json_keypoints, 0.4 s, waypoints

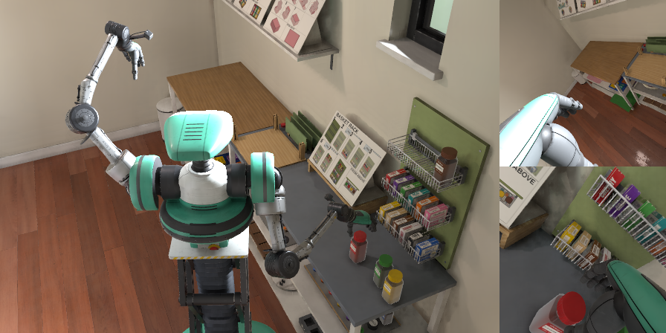R 133 -596 167, 5 -13 -99, 41 -90 13, 69, tips 15 5 125, 21 89 126, 4 89 125, -13 89 122, -28 91 108. L 393 268 793, 0 0 -100, -100 0 0, 96, tips 15 12 123, 21 -106 124, 4 -106 125, -13 -107 122, -28 -104 102. Base. Camera -1250 -210 1543, 80 3 -60, 1 -100 -4
{"right": {"points": [126.9, -581.2, 286.4, 114.4, -556.0, 161.5, 151.3, -636.4, 173.5], "thumb": [15.0, 4.6, 124.5], "index": [20.6, 89.1, 125.9], "middle": [3.8, 88.6, 125.3], "ring": [-12.7, 89.3, 121.7], "little": [-27.8, 91.1, 108.5]}, "left": {"points": [393.1, 267.6, 913.0, 335.0, 267.5, 793.1, 451.0, 267.7, 792.9], "thumb": [15.0, 12.0, 123.1], "index": [21.1, -105.7, 124.2], "middle": [4.0, -106.2, 125.3], "ring": [-12.6, -106.9, 121.5], "little": [-28.2, -104.4, 102.2]}, "base": [0.0, 0.0, 0.000]}

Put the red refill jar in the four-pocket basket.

{"right": {"points": [128.1, -582.7, 222.6, 114.9, -554.4, 97.2, 155.3, -640.6, 110.3], "thumb": [15.0, 1.3, 124.5], "index": [20.5, 92.7, 125.8], "middle": [3.8, 92.3, 125.9], "ring": [-12.7, 93.0, 121.7], "little": [-27.8, 94.2, 107.7]}, "left": {"points": [393.3, 267.5, 912.9, 335.2, 267.4, 793.0, 451.2, 267.6, 792.9]}, "base": [0.1, -0.1, 0.000]}
